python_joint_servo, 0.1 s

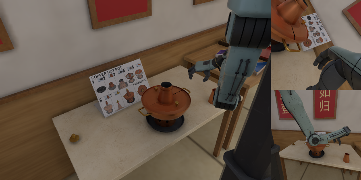R joints 41 19 86 47 -87 -93, 603 -246 211, 36 -8 -93, 61 77 17, 68, tips 19 12 149, 31 99 150, 8 99 150, -13 48 79. Torso joints 740. Base. Camera -330 457 911, 79 -22 -57, -31 -95 -6
arm.servo_j([0.722, 0.327, 1.499, 0.821, -1.513, -1.622])
arm.gripper.move(0.068)
arm.move_thumb(0.019, 0.012, 0.149)
arm.move_index(0.031, 0.099, 0.150)
arm.move_middle(0.008, 0.099, 0.150)
arm.move_ring(-0.013, 0.048, 0.079)
torso.move(0.740)
base.move(0.000, 0.000, 0.000)

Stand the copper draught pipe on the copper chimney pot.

arm.servo_j([0.802, 0.317, 1.465, 0.824, -1.451, -1.665])
arm.move_thumb(0.019, 0.013, 0.149)
arm.move_middle(0.008, 0.100, 0.150)
arm.move_ring(-0.013, 0.048, 0.080)
